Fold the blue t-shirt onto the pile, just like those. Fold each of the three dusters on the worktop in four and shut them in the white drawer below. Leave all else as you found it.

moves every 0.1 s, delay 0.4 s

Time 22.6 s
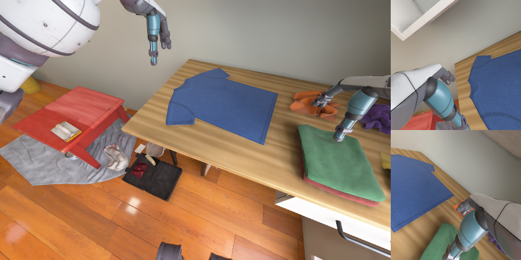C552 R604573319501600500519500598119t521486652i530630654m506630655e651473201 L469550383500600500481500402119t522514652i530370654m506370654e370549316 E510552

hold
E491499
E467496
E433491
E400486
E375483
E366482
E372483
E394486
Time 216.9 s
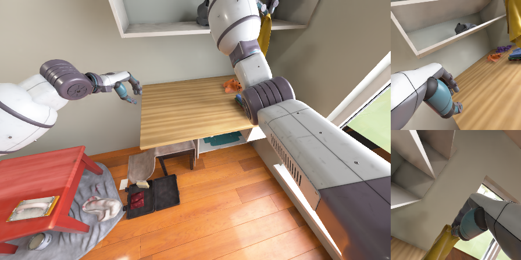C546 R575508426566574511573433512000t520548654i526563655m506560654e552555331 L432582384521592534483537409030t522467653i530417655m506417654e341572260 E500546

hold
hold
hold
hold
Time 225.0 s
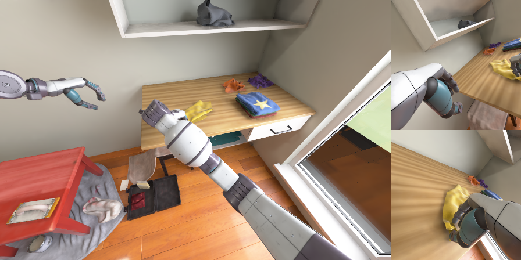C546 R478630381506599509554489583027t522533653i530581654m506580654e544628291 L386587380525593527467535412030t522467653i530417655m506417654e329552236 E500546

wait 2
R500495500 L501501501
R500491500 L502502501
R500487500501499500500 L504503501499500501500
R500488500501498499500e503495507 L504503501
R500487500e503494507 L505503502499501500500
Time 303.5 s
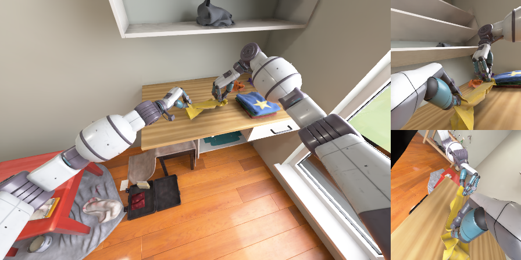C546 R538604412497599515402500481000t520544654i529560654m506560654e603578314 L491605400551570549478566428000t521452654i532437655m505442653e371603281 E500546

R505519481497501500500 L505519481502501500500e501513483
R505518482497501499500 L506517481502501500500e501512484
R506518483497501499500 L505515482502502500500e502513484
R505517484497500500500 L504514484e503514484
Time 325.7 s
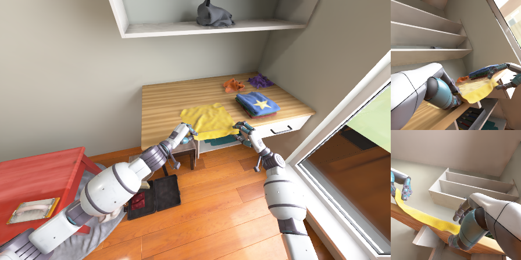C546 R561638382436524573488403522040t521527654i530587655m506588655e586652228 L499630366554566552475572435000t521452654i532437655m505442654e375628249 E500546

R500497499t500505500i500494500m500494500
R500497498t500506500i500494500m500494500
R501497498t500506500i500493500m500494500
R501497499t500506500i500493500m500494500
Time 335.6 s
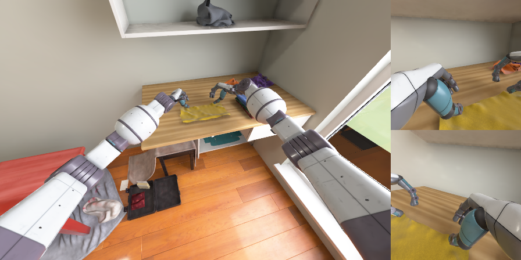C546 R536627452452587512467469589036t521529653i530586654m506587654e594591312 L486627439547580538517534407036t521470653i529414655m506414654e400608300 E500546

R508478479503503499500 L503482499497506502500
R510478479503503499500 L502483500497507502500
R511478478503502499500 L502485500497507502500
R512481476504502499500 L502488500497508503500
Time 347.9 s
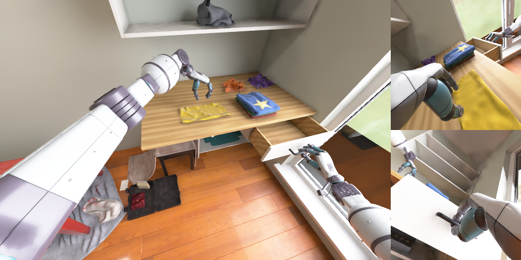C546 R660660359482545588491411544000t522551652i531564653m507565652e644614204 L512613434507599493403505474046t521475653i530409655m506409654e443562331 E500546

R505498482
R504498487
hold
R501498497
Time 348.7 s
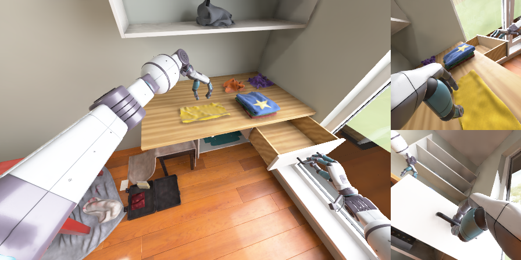C546 R663661346482544588491410544000t522551652i531564653m507565652e645611193 L512613434507599493403505474046t521475653i530409655m506409654e443562331 E500546

R502497493
R502497492
R502497492
R502497492
R502497492
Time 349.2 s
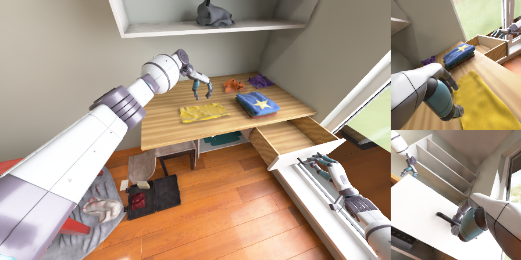C546 R663661345482544588491410543000t522551652i531564653m507565652e645611193 L512613434507599493403505474046t521475653i530409655m506409654e443562331 E500546

R502497492
R502497492
R502497492
R502497492
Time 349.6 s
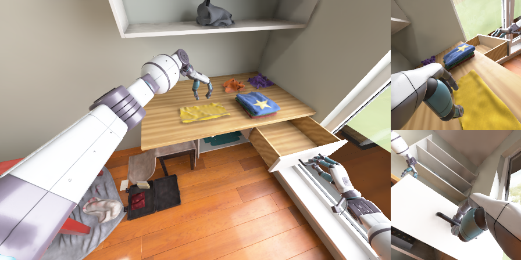C546 R664661342482545588491410544000t522551652i531564653m507565652e645610191 L512613434507599493403505474046t521475653i530409655m506409654e443562331 E500546

R502497492
R502497492
R502497492
R502497492
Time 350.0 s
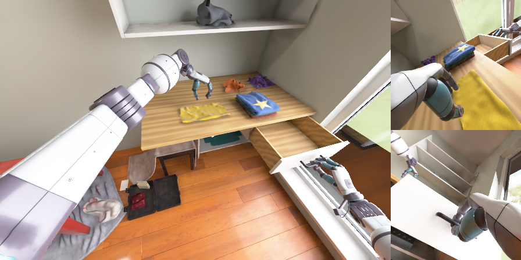C546 R665661340482545588491410544000t522551652i531564653m507565652e645609189 L512613434507599493403505474046t521475653i530409655m506409654e443562331 E500546

R502497492
R502497492
R502497492
R502497492
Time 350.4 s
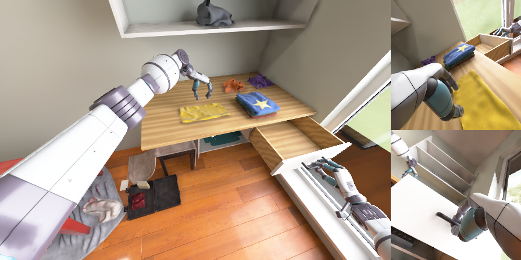C546 R665661338482544588491410544000t522551652i531564653m507565652e646608187 L512613434507599493403505474046t521475653i530409655m506409654e443562331 E500546

R502497492
R502497492
R502497492
R502497492
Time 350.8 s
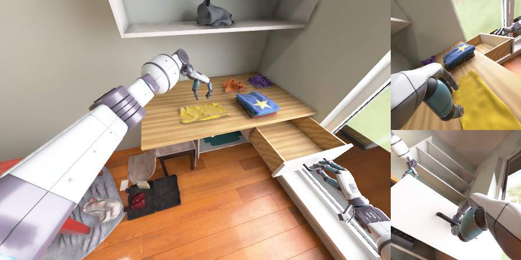C546 R666661335482544588491410544000t522551652i531564653m507565652e646608185 L512613434507599493403505474046t521475653i530409655m506409654e443562331 E500546

R502497492
R502497492
R502497492
R502497492
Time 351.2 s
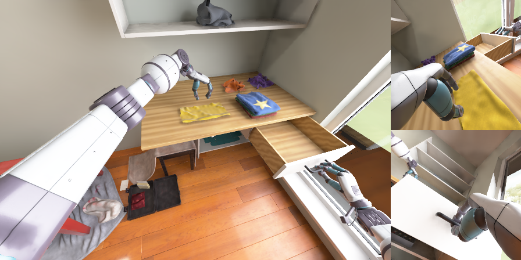C546 R666661333482544588491410544000t522551652i531564653m507565652e646607184 L512613434507599493403505474046t521475653i530409655m506409654e443562331 E500546

R502497492
R502497492
R502497492
R502497492
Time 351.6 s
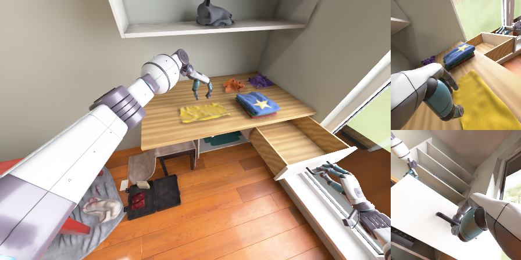C546 R667661330482544588491410544000t522551652i531564653m507565652e646606182 L512613434507599493403505474046t521475653i530409655m506409654e442562331 E500546

R502497492
R502497493
hold
hold
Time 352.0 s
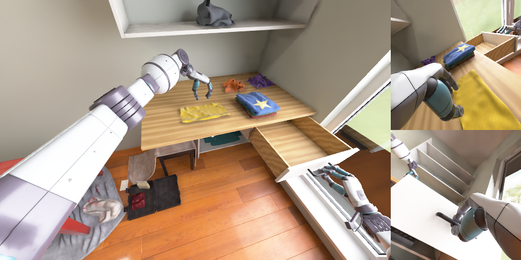C546 R668661328482544588491410544000t522551652i531564653m507565652e646605180 L512613434507599493403505474046t521475653i530409655m506409654e443562331 E500546

hold
R501496497t501513495i499493497
R501496496t500499500i500499500m500500501
R501496495i500501500m500501500
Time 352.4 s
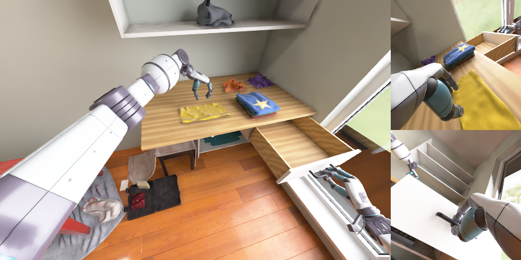C546 R668661326482544588491410544000t522551652i531564653m507565652e646605179 L512613434507599493403505474046t521475653i530409655m506409654e443562331 E500546

R502497495
R502499494t500503499i500502500m500502499
R502500494i500502500
R501500494t500500498i500506500m500505500
R501500495t499495499i500513501m500511501
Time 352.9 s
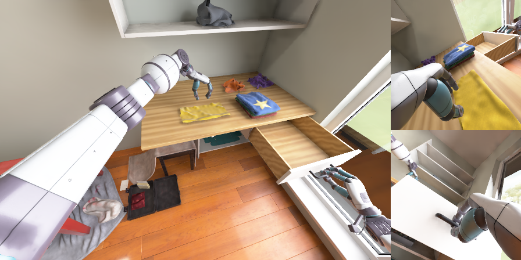C546 R668660326482544588491410543000t522546653i531564653m507565653e646604179 L512613434507599493403505474046t521475653i530409655m506409654e443562331 E500546

R501499495t499489499i499516501m500514501
R501500496t499484499i499514501m499515501
R500501497t500486500i499511500m499512501
Rt500489501i500510501m500510501
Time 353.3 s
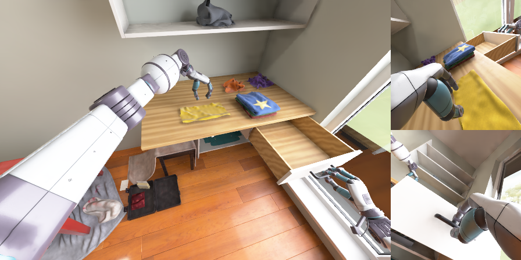C546 R669659324482544588491410543004t522544653i531568653m507569652e646604178 L512613434507599493403505474046t521475653i530409655m506409654e443562331 E500546

Rt500491502i500510501m500509501
Rt500494501
hold
hold
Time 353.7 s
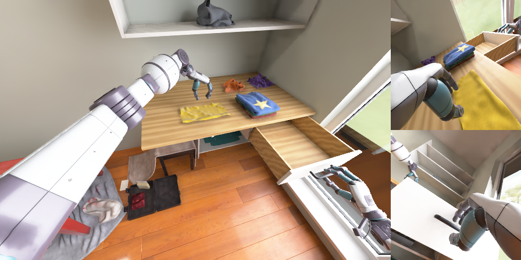C546 R669659323482545588491410544038t521529652i530586654m506587654e646603177 L512613434507599493403505474046t521475653i530409655m506409654e443562331 E500546

hold
R499500500
hold
hold
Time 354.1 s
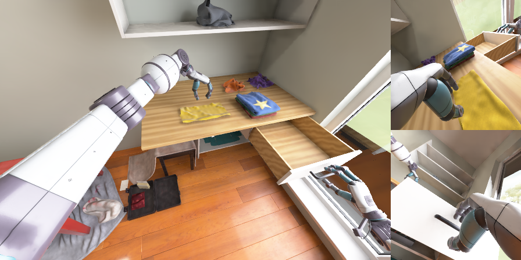C546 R669659323482545588491411544055t521520653i530596655m506596655e646603177 L512613434507599493403505474046t521475653i530409655m506409654e443562331 E500546

hold
R503499488 Lt500502500i500498500m500498500
R505498477 Lt500505500i500495500m500495500
R505496474500501500500
R502494481501501500500
R497492489501504499500
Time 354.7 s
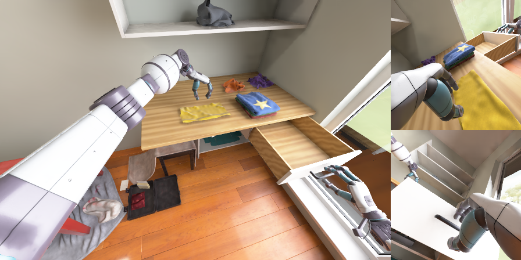C546 R669659323482545588491411544056t521520653i530596655m506596655e646603176 L512613434507599493403505474046t521475653i530409655m506409654e443562331 E500546

R491490496500506499500
R486485498500508498500
R482480498500509498500
R477475497501509498500
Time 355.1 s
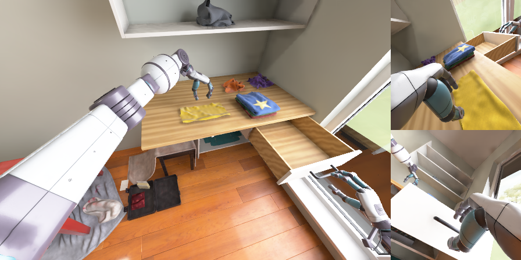C546 R671658314483545588491411544056t521520653i530596655m506596655e645600170 L512612434507599493403505475055t521479653i530404655m505404654e443562332 E500546

R473471497501509498500
R469469497500510498500
R466467498500510498500
R465468498501510498500
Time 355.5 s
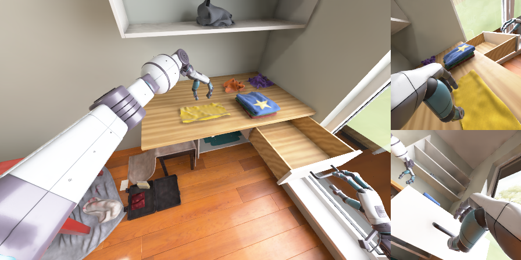C546 R666652312493545589494411545056t521520653i530596655m506596655e639601159 L512613434507599493403505474056t521480653i530404655m505404654e443562331 E500546

R464469499501510498500
R465473501500510498500
R467477502499509498500
R468481505496503498500
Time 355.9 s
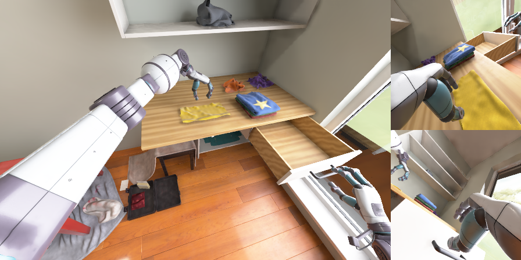C546 R654640312507546589498411546056t521520653i530596655m506596655e624608147 L512613434507599493403505474056t521480653i530404655m505404654e443562331 E500546

R469483508493497498500
R470484513491494498500
R469485517490494498500
R466484523489494498500
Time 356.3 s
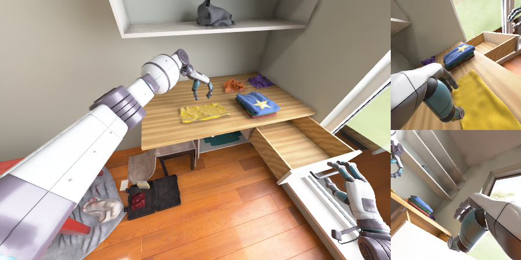C546 R640628312521546586502412547056t521520653i530596655m506596655e602622143 L512612434507599493403505475056t521480653i530404655m505404654e443562331 E500546

R464484526489494498500
R462484530489493498500
R462485533489493498500
R462485535489493498500
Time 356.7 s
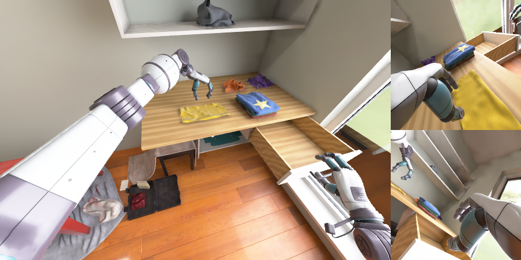C546 R627622316518556581497418557056t521520653i530596655m506596655e606621144 L512612434507599493403505475056t521480653i530404655m505404654e443562331 E500546

R462486537489494498500
R461487539489494498500
R462488539489493498500
R465490536489493498500
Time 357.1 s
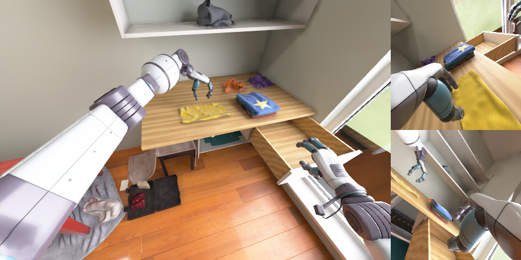C546 R612616328514567572489428569056t521520653i530596655m506596655e620621159 L512612434507599493403505474056t521480653i530404655m505404654e443562331 E500546

R469491532490494498500e530481569
R471492530491495499500e523482565
R472493529491495499500e512487562
R473494529491495499500e493504560
